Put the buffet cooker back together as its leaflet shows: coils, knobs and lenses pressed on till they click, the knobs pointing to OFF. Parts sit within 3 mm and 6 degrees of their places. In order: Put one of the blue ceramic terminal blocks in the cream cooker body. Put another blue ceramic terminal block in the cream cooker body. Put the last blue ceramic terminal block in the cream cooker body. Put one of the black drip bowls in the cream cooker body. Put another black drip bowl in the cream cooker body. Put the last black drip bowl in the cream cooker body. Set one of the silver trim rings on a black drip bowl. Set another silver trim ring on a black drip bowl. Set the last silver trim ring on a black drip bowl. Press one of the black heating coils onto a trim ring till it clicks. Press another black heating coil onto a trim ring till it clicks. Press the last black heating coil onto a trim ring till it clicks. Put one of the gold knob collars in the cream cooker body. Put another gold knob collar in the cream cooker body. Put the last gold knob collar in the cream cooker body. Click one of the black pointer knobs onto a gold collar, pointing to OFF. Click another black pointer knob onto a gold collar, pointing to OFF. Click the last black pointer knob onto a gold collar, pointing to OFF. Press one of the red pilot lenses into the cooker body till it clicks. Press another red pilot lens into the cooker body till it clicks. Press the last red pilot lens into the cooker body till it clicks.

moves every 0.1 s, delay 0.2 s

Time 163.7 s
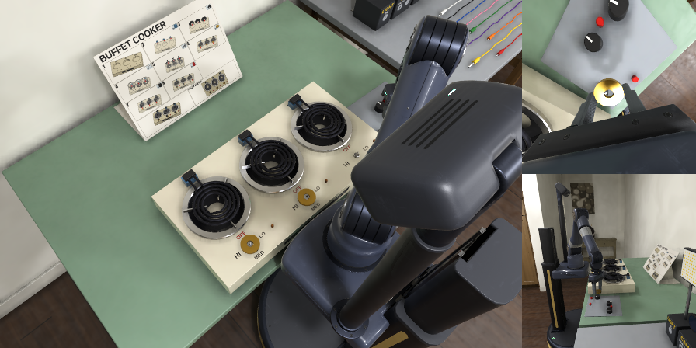C560 R603759446501600500600499509050e582636395

R458485453
R458487454
R462490458
R469495465
R477502475
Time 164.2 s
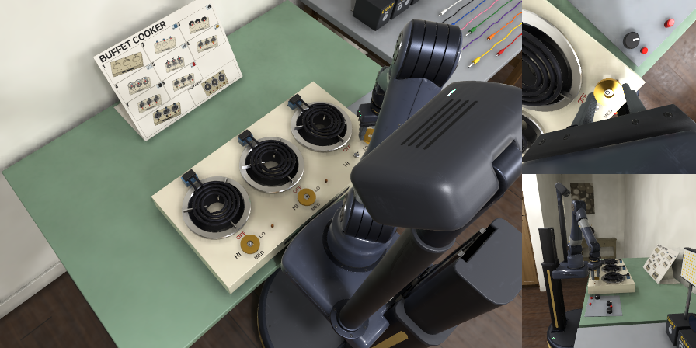C560 R582752423501600500600499509050e571625378

R485508485
R493510493
R498509498
R500507500
hold
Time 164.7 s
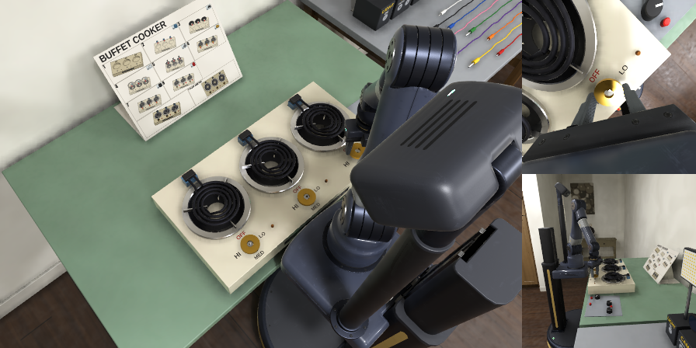C560 R573754413500600500600500509050e566622372

hold
R500500500
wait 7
R501500500
hold
hold
hold
R500501500
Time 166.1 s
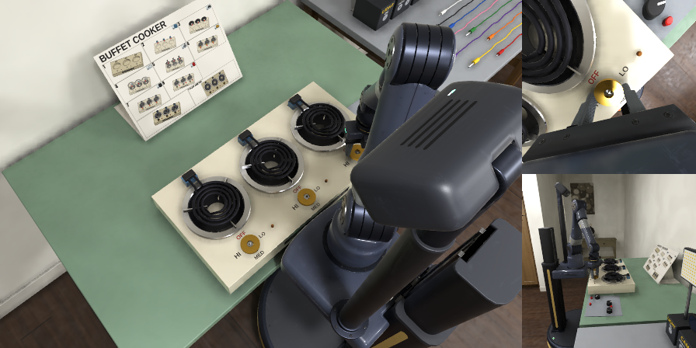C560 R573756414500600500600500509050e567623375

R501502500
R502504500
R502505499
R500505499
R500505500
R500506500
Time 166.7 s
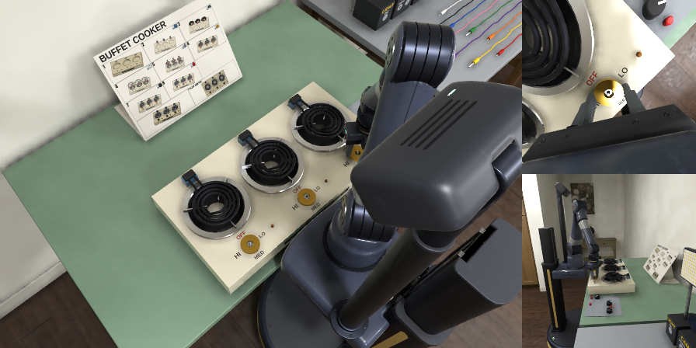C560 R574758414500600500600500509050e567624377

R500504500
hold
hold
R500500500500500500514
R500500500500500500512
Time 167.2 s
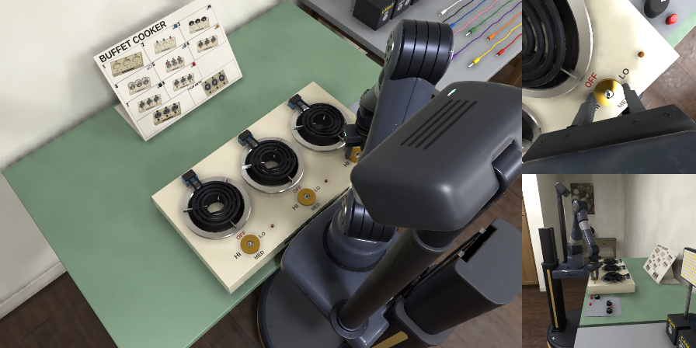C560 R574760414500600500600500509050e568625379

hold
hold
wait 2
R500494500
R502487501
R507481507
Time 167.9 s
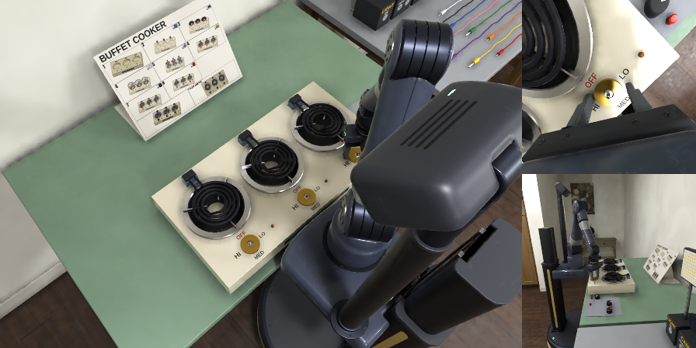C560 R574760414500600500600500509062e568625379

R514480515500501500489
R523487526500502500500
R530496534
R534502538500501500500
R535505539500502500500
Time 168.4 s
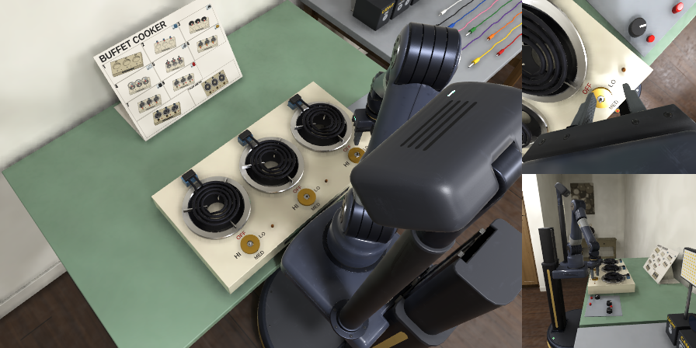C560 R583752424500600500600500507051e571624377

R535510538
R530515533501502499500
R522522524
R512526514
R505522506
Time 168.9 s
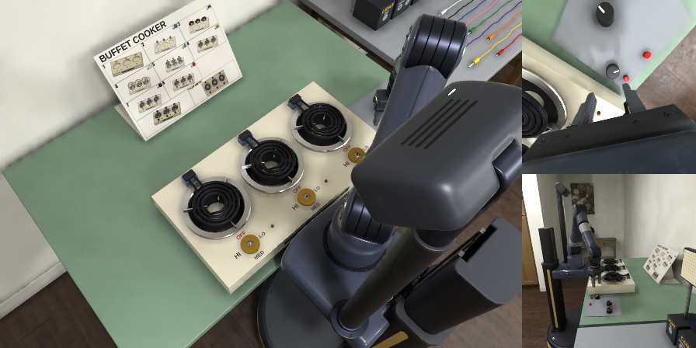C560 R599757442500600500600500504051e579632390

R501514501
R500507499
hold
hold
hold
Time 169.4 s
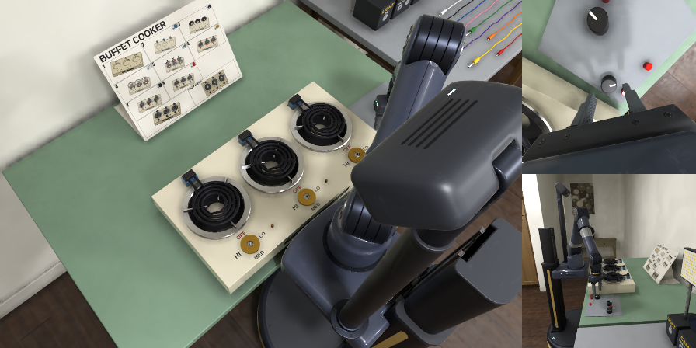C560 R601766444500600500600500504051e583639398

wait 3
R499506500
R499513500
R500519499
R500521499500499500500
R500519499
R500514500
